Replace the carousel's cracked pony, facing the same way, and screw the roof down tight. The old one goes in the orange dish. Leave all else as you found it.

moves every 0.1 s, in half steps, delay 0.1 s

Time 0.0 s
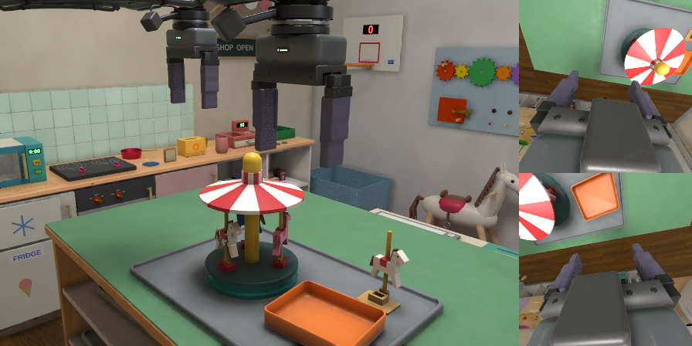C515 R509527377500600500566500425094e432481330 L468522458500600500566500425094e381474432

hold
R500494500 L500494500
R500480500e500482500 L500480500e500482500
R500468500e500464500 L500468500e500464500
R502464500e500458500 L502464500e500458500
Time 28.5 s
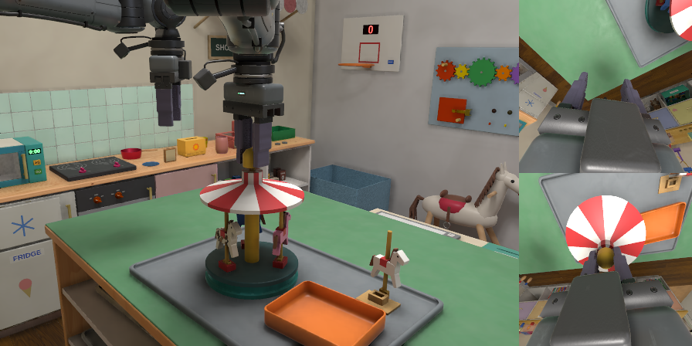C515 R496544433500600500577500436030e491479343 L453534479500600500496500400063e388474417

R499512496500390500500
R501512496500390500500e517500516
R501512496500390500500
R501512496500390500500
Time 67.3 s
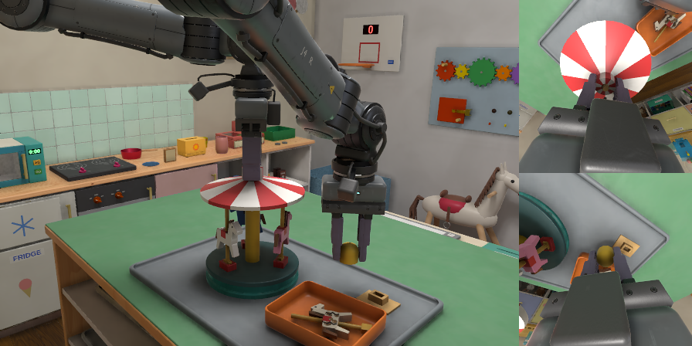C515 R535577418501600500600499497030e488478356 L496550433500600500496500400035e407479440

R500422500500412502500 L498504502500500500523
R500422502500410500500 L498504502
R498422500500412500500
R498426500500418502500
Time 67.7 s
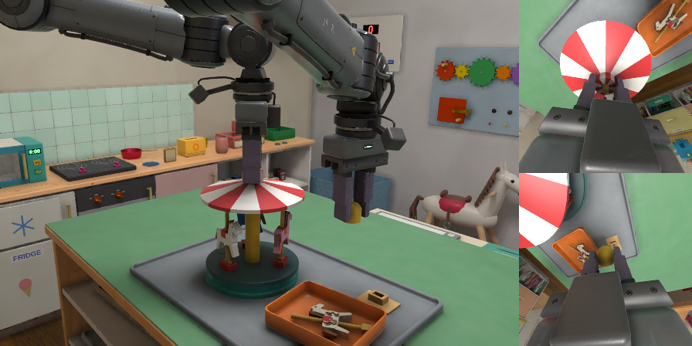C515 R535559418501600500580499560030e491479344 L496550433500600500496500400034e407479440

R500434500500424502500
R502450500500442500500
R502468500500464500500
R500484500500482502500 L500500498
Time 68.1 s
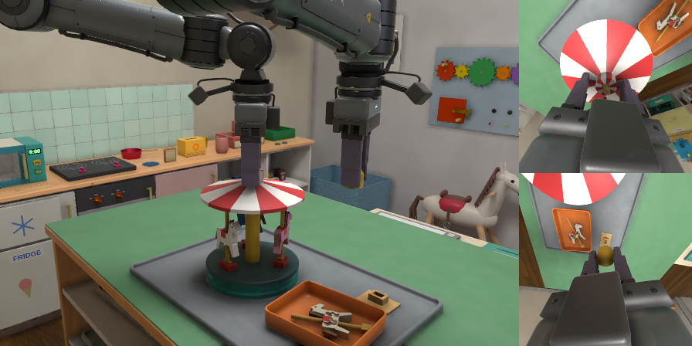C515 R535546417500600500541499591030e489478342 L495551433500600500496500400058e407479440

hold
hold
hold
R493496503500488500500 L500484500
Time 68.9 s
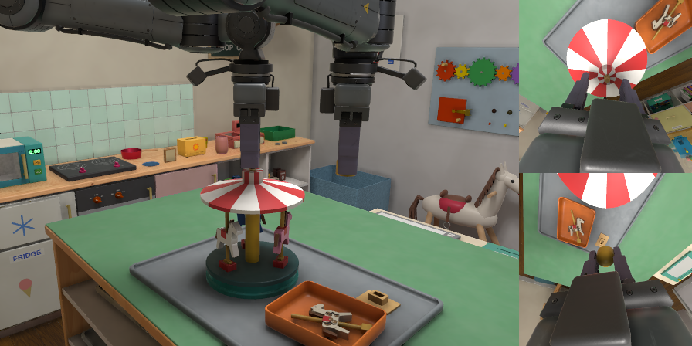C515 R532542419500600500511500599030e487479343 L495541434500600500496500400058e405479439

R444478523500420500500 L441480565500500502503
R448486521500418500500e490500506 L428494576
R457492519500418500500 L430496577
R460498516500418500500 L432496575
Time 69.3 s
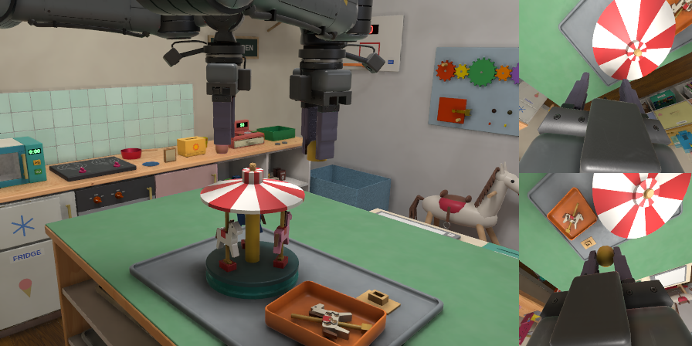C515 R521538423500600500451500587030e485478345 L481537449499600499496499400058e394478436

R457500517500418500500 L432496575
R453500520500418502500 L432498575
R449502519500418502500 L432498575
R448504521500418500500 L435496572
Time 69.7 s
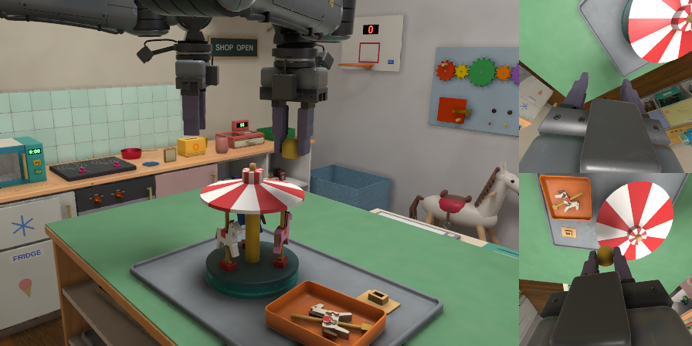C515 R510537427500600500408500540030e485479348 L466536465499600499496499400061e386475427

R451504520500420500500 L441496565
R453504518500424502500 L456498550
R457502517500432502500e501502513 L471500530502500500500
R468502514500450500500 L486500515
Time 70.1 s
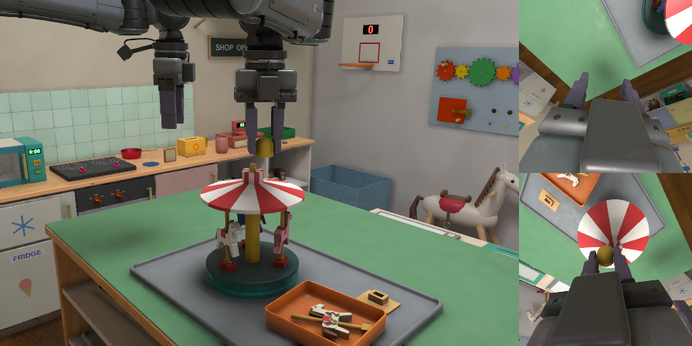C515 R499538432500600500402500480030e486479353 L454535478500600499496499400061e388474418

R478502507500468500500
R491500504500484500500
hold
hold
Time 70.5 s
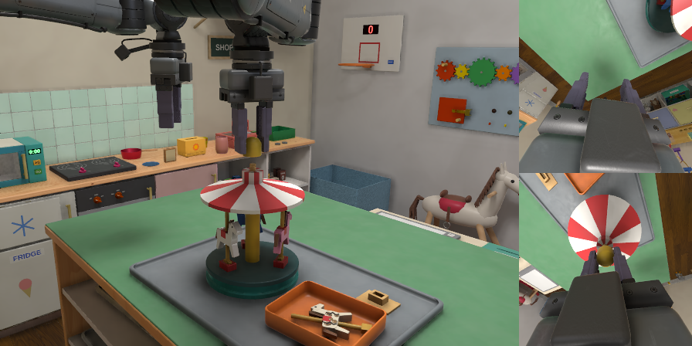C515 R495538433500600500408500460030e487479354 L453535479499600500496500400061e388474418

R500500500500500500500
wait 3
R502510500
R504520499
R504522499
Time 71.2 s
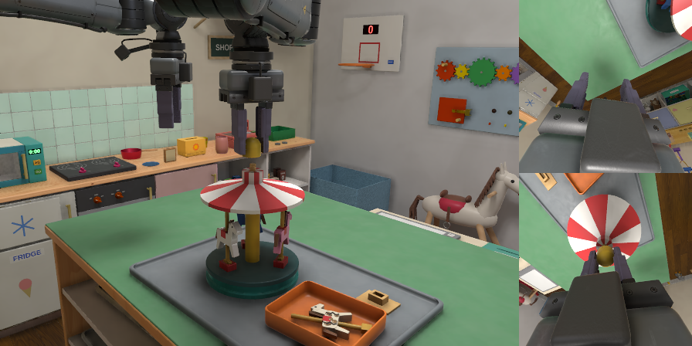C515 R495539433500600500408500460030e489479354 L453535479499600500496500400061e388474418

R500520498502502500500
R500518500502516500500
R500512498500534502500
R500512498500566500500
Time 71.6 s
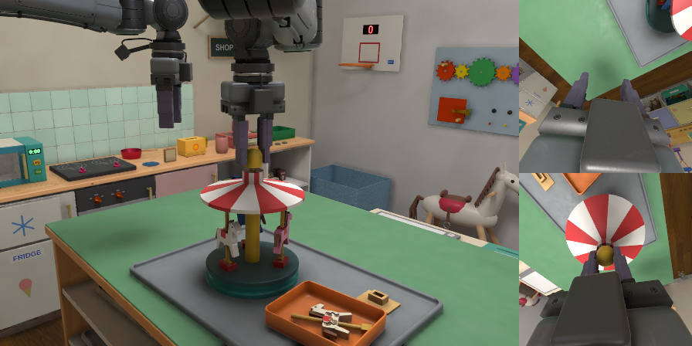C515 R496543433500600500407500464030e496478353 L453535479499600500496500400061e388474418

R500512498500594500500
R498512498500606502500
R498512498500610502500
R498512498500610502500
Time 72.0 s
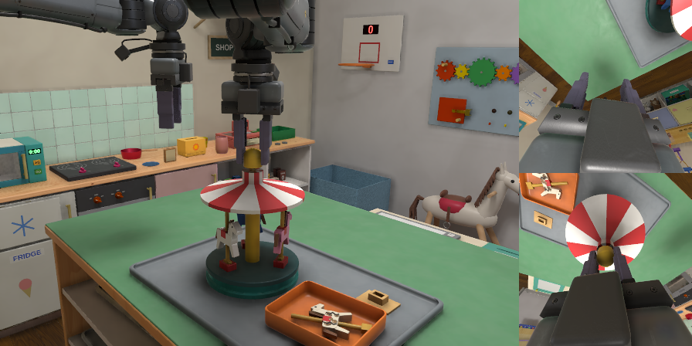C515 R496543433500600500404500527030e493479349 L453535479499600500496500400061e388474418

R498512498500610502500
R498512498500610502500
R498512498500610502500
R498512500500608502500
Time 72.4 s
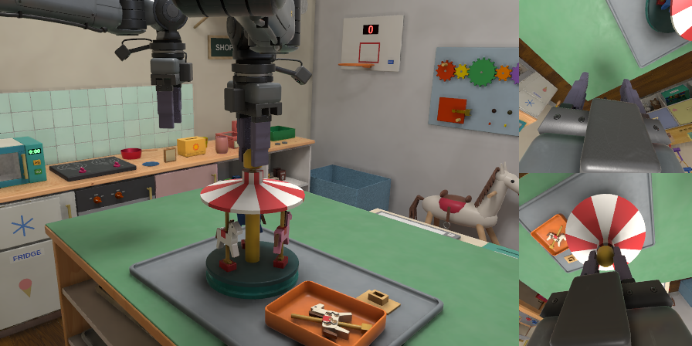C515 R496543433500600500456500590030e492479345 L453535479499600500496500400061e388474418

R498512500500610500500
R498512500502610500500
R498512500502610500500
R498512500500608500500
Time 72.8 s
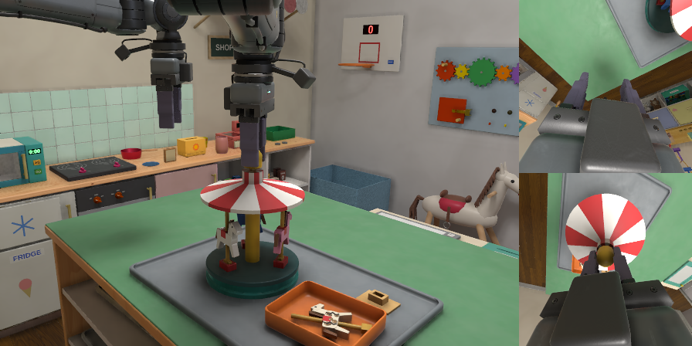C515 R496543433500600500537500593030e491479343 L453535479499600500496500400061e388474418

R498512502502610500500
R498512502502610500500
R498512502500608500500
R500512502500610500500e488502518
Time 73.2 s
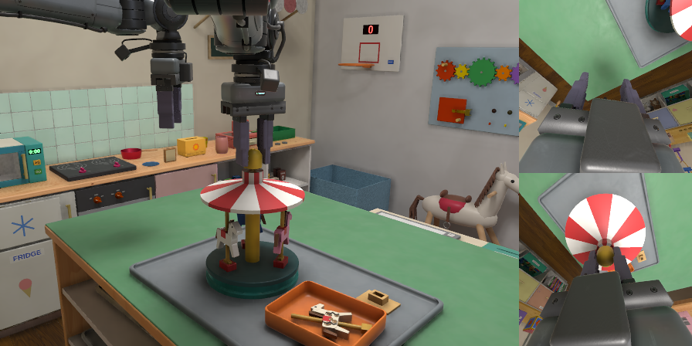C515 R496544433500600500593500536030e490479344 L453535479499600500496500400061e388474418

R500514502502610500500e483500521
R500512502500608500500e481500522
R500512502500610500500e478500524
R500514502500610500500e474500527
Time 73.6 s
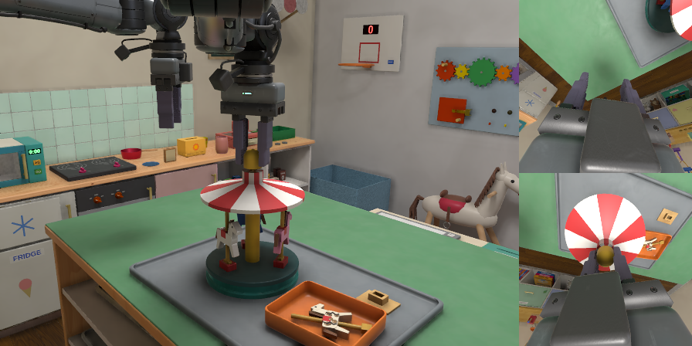C515 R496544433500600500589500455030e489479348 L453535479499600500496500400061e388474418

R500514500500610500500e469498530
R500514500500610500500
R500514500500610500500e462496524
R500514500500610500500e469496510
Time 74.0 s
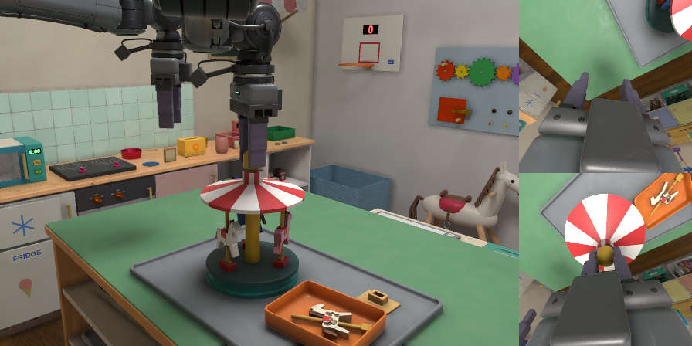C515 R496544433500600500526500404030e486479354 L453535479499600500496500400061e388474418

R500514500500610500500e475498503
R500514498500608500500e477498501
R500514498500608500500e478498499
R500514498500610500500e478498499
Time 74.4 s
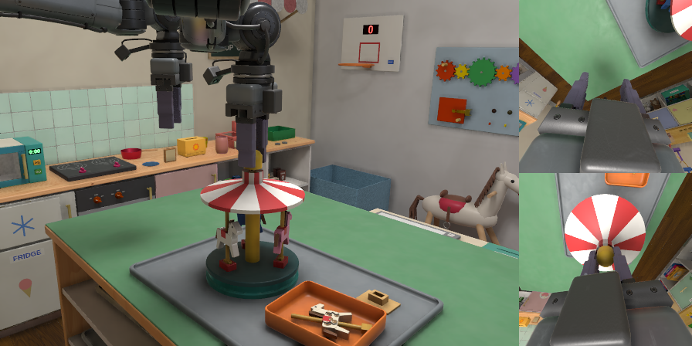C515 R496544433500600500447500415030e485478355 L453535479499600500496500400061e388474418

R500514498500610500500e478498499
R498514498500610500500e478498499
R498514498500610500500e478498499
R498514498500608500500e478498499
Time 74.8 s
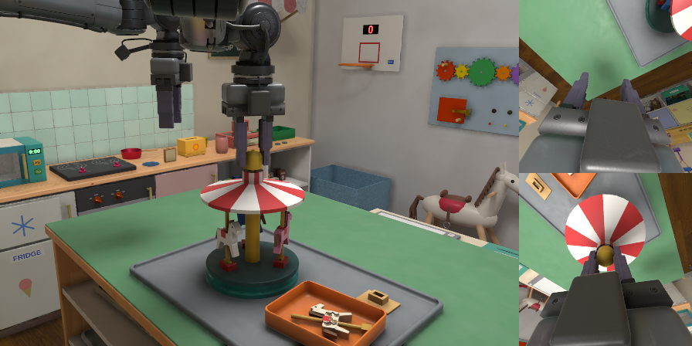C515 R496544433500600500401500483030e484478355 L453535479499600500496500400061e388474418

R498512498500602500513e475496503
R498508498500564500500e484498499
R498502498e497500493
Re499500496
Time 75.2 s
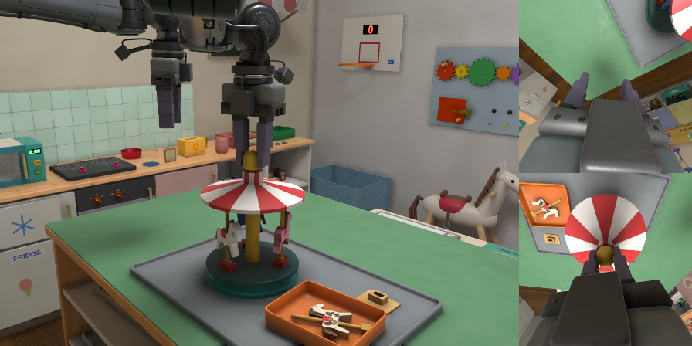C515 R496544433500600500413500549030e484478356 L453535479499600500496500400061e388474418

hold
R496498501
R498498502
hold
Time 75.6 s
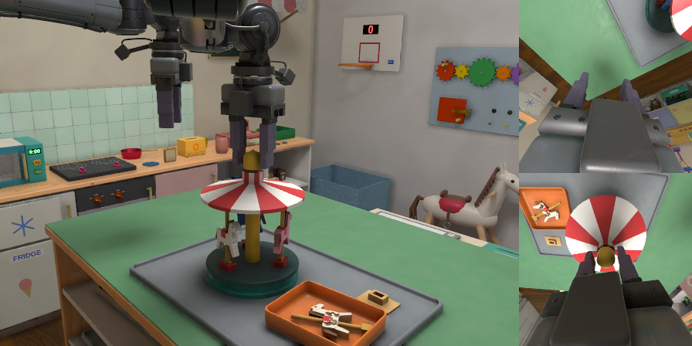C515 R496544433500600500413500550043e485478355 L453535479499600500496500400061e388474418

hold
R500500500500454500500
R500500500500408500500
R502502498500394500500
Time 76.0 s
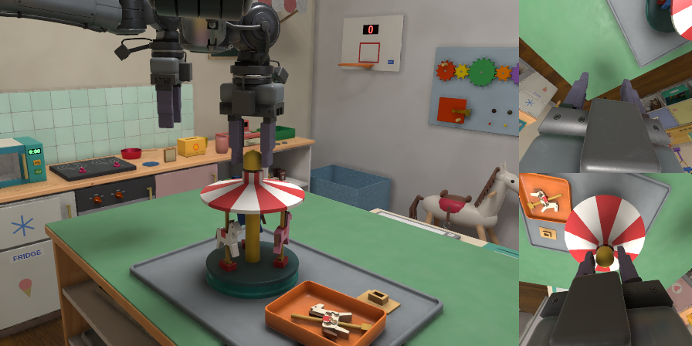C515 R496544433500600500404500527043e485479354 L453535479499600500496500400061e388474418

R500500500500394502500 L500500500
R498500500500392502500
R500500500502392500500
R500502500502394500500
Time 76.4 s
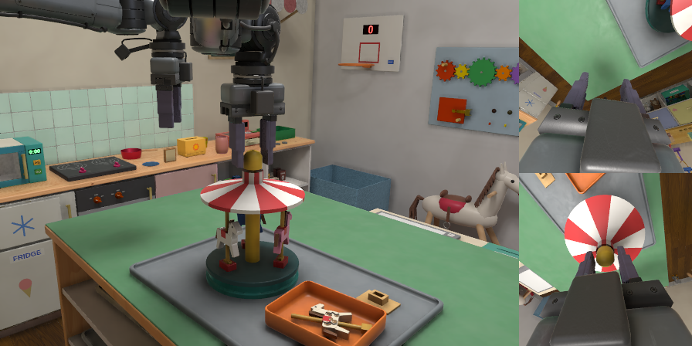C515 R496544433500600500415500447043e489479349 L453535479499600500496500400061e388474418

R500500500500394500500
R500500500500392500500
R500500500500394500500
R500500502500394500500
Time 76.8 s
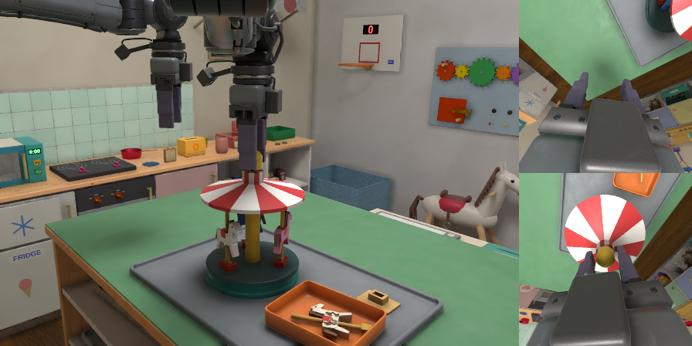C515 R496544433500600500482500402043e490479345 L453535479499600500496500400061e388474418

R500502500500392502500
R500502500500392502500
R500500500502394500500
R502500500502394500500
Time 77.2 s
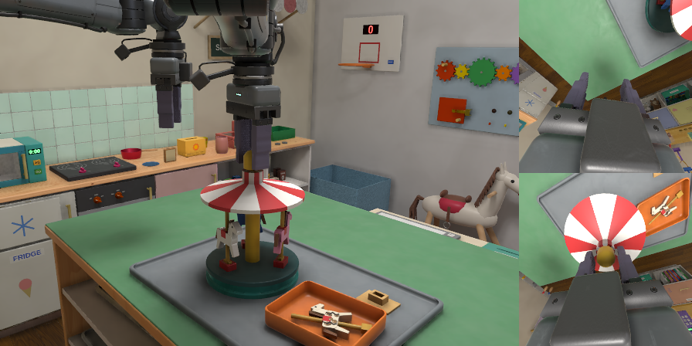C515 R496544433500600500561500420043e490479343 L453535479499600500496500400061e388474418

R500500500500392500500
R500500502500392500500
R500500500500392500500
R500502500500394500500
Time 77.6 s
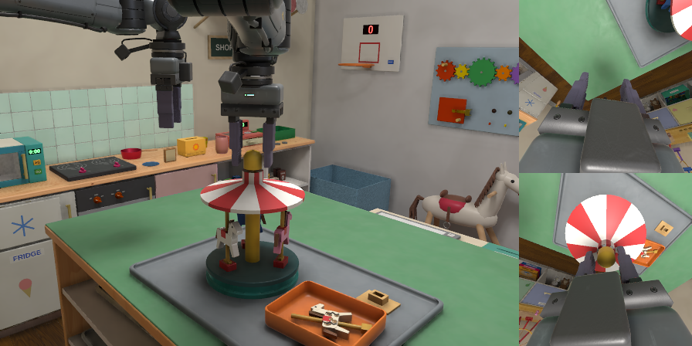C515 R496544433500600500600500492043e491479344 L453535479499600500496500400061e388474418

R500502500500394500500
R500500500500392500500e513500525
R498500500500392500500
R500500502500394500500
